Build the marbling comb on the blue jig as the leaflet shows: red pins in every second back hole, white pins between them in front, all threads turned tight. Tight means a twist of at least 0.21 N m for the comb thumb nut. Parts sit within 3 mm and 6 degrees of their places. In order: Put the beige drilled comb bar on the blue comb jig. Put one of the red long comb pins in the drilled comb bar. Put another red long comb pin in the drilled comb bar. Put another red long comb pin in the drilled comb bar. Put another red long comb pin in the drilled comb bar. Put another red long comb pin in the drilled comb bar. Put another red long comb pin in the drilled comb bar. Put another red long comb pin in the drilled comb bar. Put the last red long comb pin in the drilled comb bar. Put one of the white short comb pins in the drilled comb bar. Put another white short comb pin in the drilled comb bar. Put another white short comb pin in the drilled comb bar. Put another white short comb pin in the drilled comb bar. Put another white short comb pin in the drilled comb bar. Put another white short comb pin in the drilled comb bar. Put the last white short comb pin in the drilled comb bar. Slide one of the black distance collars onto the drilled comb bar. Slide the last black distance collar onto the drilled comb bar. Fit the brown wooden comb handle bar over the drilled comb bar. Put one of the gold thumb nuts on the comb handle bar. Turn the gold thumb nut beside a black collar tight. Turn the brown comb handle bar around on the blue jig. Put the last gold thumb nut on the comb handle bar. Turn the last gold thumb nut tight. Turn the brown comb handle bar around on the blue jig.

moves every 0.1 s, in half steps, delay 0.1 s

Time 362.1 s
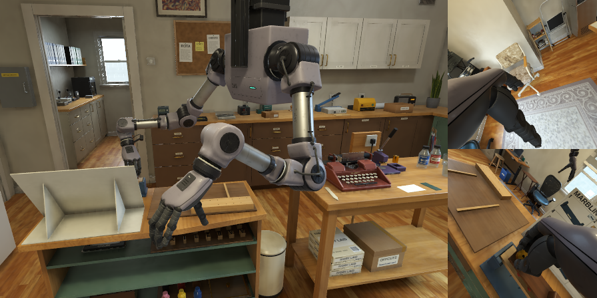C518 R390629560500600501546500411017t513529624i521558625m505563625r488543555l472540551e453565592 L475590381500600500587500550096t515512623i526395624m505394625r484394622l460398603e558578430

R499500496498578502500
R497500496498578502500
R498500498498578502500t505526491
R498500498500580502500
R497500496500578500500
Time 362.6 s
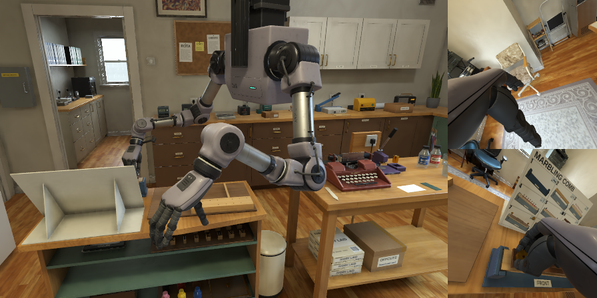C518 R390629559500600501475501403017t513529624i521558625m505563624r488543555l472540551e468565608 L475590381500600500586500550096t515512623i526395624m505394625r484394622l460398603e558578430

R497500496498578500500
R496500499500578502500
R496500499500580502500
R496502499500578502500
R496500499502578502500
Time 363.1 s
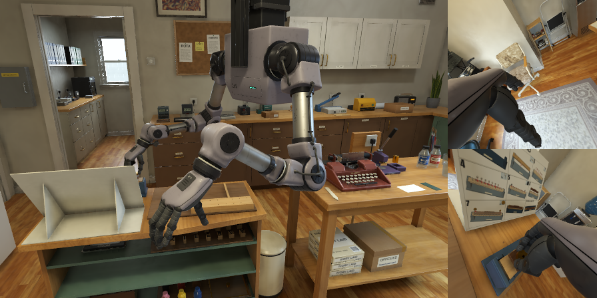C518 R390629558501600499417500444017t514529624i521558625m505563624r488543555l472540551e482571606 L475590381500600500586500550096t515512623i526395624m505394625r484394622l460398603e558579430

R496500501502578500500
R496500501502578500500
R496500503504580499500
R496502501504574499500
R496500503502560500500
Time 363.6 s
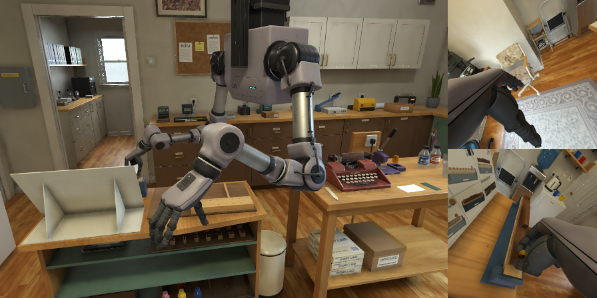C518 R389629558500600499401500512017t514529624i521559625m505563625r488543555l472540551e489581587 L475590381500600500586500550096t515512623i526395624m505394625r484394622l460398603e558579430

R498500502502538500500
R498500502504530499500
R500500502504526499500
R500500502502526500500
R500500502500530500500
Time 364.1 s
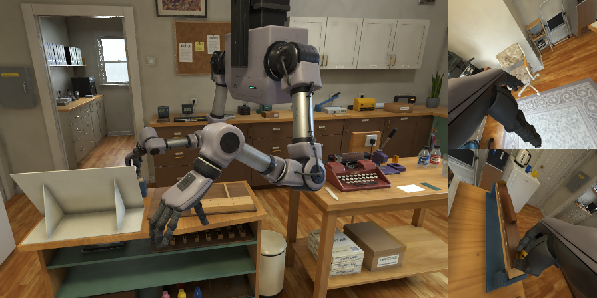C518 R388629558500600500412500548017t514529624i521559625m505563624r488543555l472540551e487584576 L475590381500600500586500550096t515512623i526395624m505394625r484394622l460398603e558579430

R498500502500548500500
R499500504502566498500
R499500504502576498500
R499500504502572500500
R500500502502556500500
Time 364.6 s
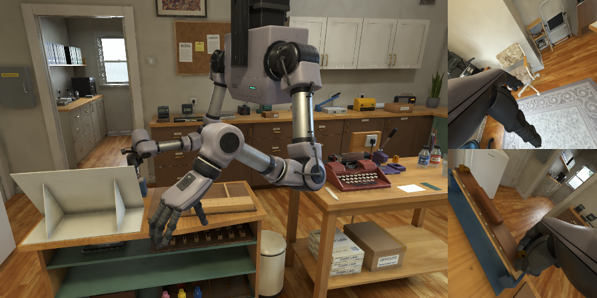C518 R388629559500600500446500584017t514529625i521559625m505563624r488543555l472540551e479583565 L475590381500600500586500550096t515512623i526395624m505394625r484394622l460398603e558579430

R500500502502538500500
R500500502500528500500
R500500502500526500500
R500500502500524500500
R500500502500528500500t502520494i500493498m500489496
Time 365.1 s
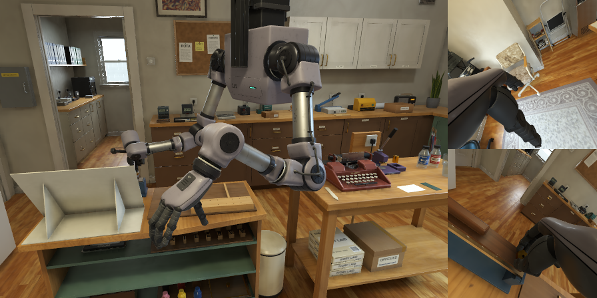C518 R388630559500600500481500598017t514529625i521559625m505563624r488543555l472540551e471581559 L475590381500600500586500550096t515512623i526395624m505394625r484394622l460398603e558579430

R501500504500548498500t501507499i500498500m500496499
R503500504500560498500t500499500i500501500m500501500
R502500502500542500500
R502502500500516500500t500500499
Rt500500499i500501500m500501500
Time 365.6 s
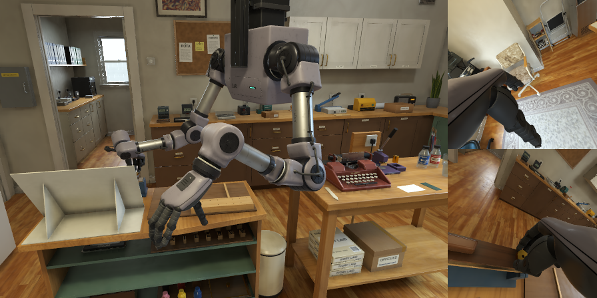C518 R388629560500600500519500598021t514527625i522560625m505565625r488543555l472540551e462577555 L475590381500600500586500550096t515512623i526395624m505394625r484394622l460398603e558579430

R500500500t500498500i500503500m500503500
Rt501494500i501510500m500507500r500499503l500499502
R500500500500480500500t501495500i501510500r500498506l500499504
R498500498500448500500t501498500i501507500m500503500r500498508l500499504
R501500496500428500500i500502500r500498506l500499505
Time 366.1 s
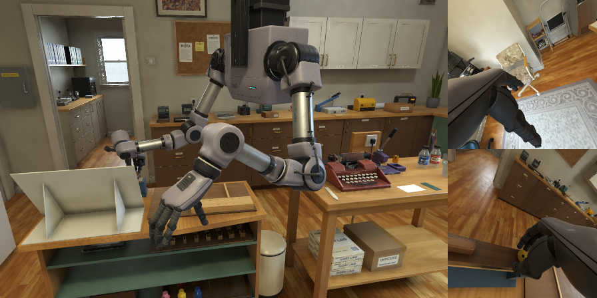C518 R388629560500600500515500599032t515522624i522568625m505571625r488542558l472539553e463577555 L475590381500600500586500550096t515512623i526395624m505394625r484394622l460398603e558579430

R501500496500422500500m500498500r500499504l500499504
R499498496500424502500t500501500r500500503l500499504
R499498496500420502500
R502498498500420500500r500500501
R502498498498422500500
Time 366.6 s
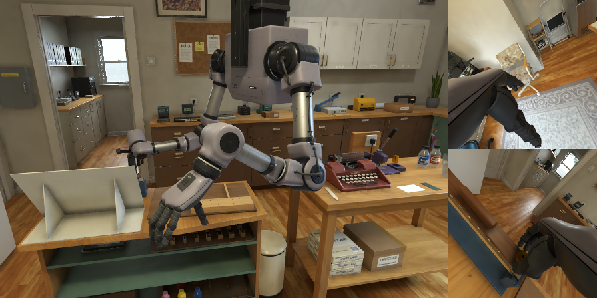C518 R388629559500600500449500586032t515523624i523571625m505570625r489540566l473538559e478583564 L475590381500600500586500550096t515512623i526395624m505394625r484394622l460398603e558578430

R502498498498422500500
R504498497498422502500
R504498497498420502500
R502498498498422500500
R502498498498422500500
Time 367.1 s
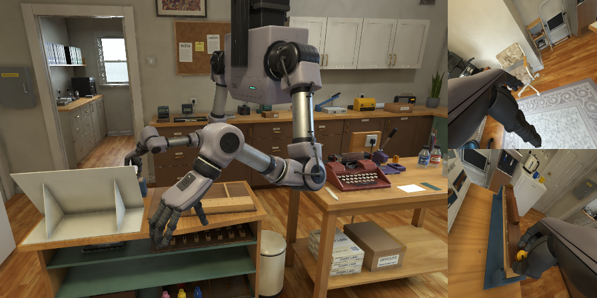C518 R389629558500600501403500523032t515523624i523571625m505570625r489540566l473538559e488582585 L475590381500600500587500550096t515512623i526395624m505394625r484394622l460398603e558578430

R502498500498422500500
R504498501498422500500
R504498501498422498500
R504498501498422498500
R502498502498422500500
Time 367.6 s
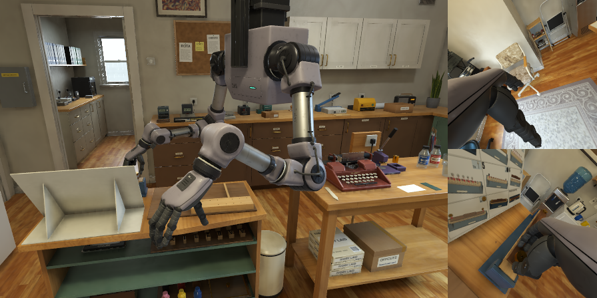C518 R390629558500600501412501453032t515523624i523571625m505570625r489540566l473538559e483572604 L475590381500600500586500550096t515512623i526395624m505394625r484394622l460398603e558579430

R500500502498422500500
R500500502498422498500
R501498504498424498500
R503498504498422498500
R503500504500422498500
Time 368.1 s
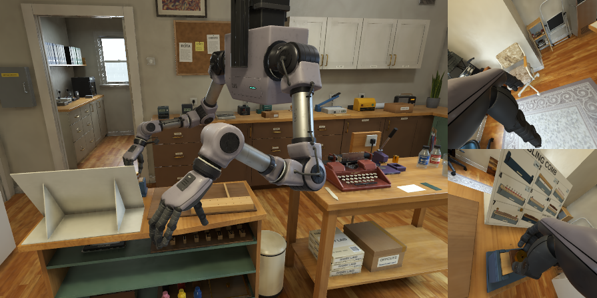C518 R390629558499600501458501409032t515523624i523571625m505570625r489540566l473538559e473565610 L475590381500600500586500550096t515512623i526395624m505394625r484394622l460398603e558579430

R500500502500422498500
R498498502499422496500
R498498502499422496500
R498500502500420498500
R500500502500422498500
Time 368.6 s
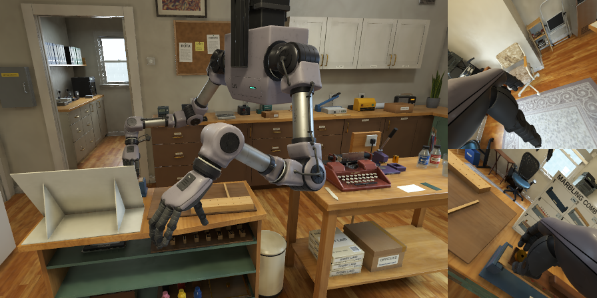C518 R390629560499600500535500406032t515523624i523571625m505570625r489540566l473538559e455565594 L475590381500600500586500550096t515512623i526395624m505394625r484394622l460398603e558579430

R498498500502432498500t500504500i500496500m500497500
R493496497502450498500t500505500i500495500m500496500
R493496497502468498500t500505500i500495500m500496500
Rt500499500i500495500m500496500
Rt500498500i500495500m500496500
